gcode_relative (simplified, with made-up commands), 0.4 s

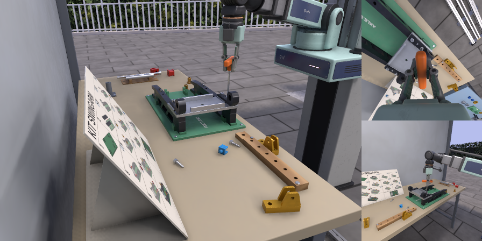R 563 177 1008, 2 2 -100, -71 70 0, 16. Base. Camera 1010 989 1237, -28 -86 -43, -95 32 -3

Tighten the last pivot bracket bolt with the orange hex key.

G91 G1 X1.3 Y-0.6 Z7.6 A-0.2 B0.2 C16.3 S0.0
